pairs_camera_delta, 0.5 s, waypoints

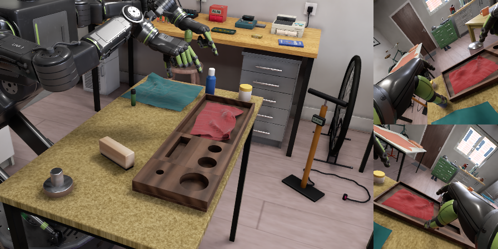R -7 -163 1097, 31 82 48, 90 -9 -43, 59, tips 15 -4 124, 15 97 126, 6 43 74, -10 40 66, -21 39 59. L 53 -245 1250, 21 95 24, -90 9 43, 59, tips 15 4 125, 15 -98 126, 6 -44 74, -10 -40 66, -21 -40 59. Base. Camera 574, 5 -87 -48

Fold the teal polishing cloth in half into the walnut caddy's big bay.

R: position x=-88 y=-41 z=+115 rotation rx=+2.4 ry=-5.7 rz=+17.0 grip=-1 thumb thumb_x=+0 thumb_y=+0 thumb_z=+0 index index_x=+0 index_y=+0 index_z=+0 middle middle_x=+0 middle_y=+0 middle_z=+0 ring ring_x=+0 ring_y=+0 ring_z=+0 little little_x=+0 little_y=+0 little_z=+0 | L: position x=-81 y=-45 z=+128 rotation rx=+10.1 ry=-5.6 rz=+14.1 grip=-1 thumb thumb_x=+0 thumb_y=+0 thumb_z=+0 index index_x=+0 index_y=+1 index_z=+0 middle middle_x=-1 middle_y=+0 middle_z=+0 ring ring_x=+0 ring_y=+0 ring_z=+0 little little_x=+0 little_y=+0 little_z=+0 | base forward=+0 left=+0 turn_left=+0.0
